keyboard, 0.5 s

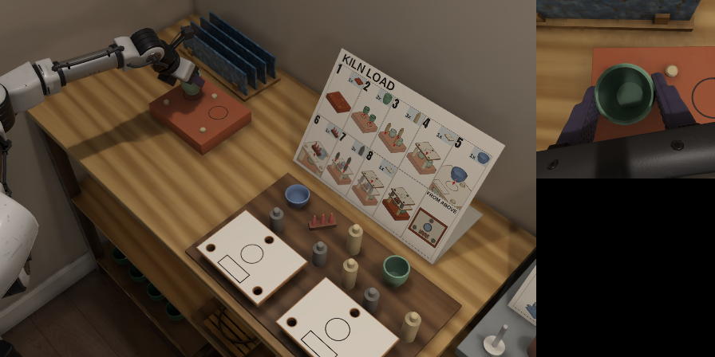R -211 1058 1225, 31 82 48, 84 0 -54, 53. Base. Camera 1154, -1 77 64, 100 1 0

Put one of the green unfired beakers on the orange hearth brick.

> f12 z15
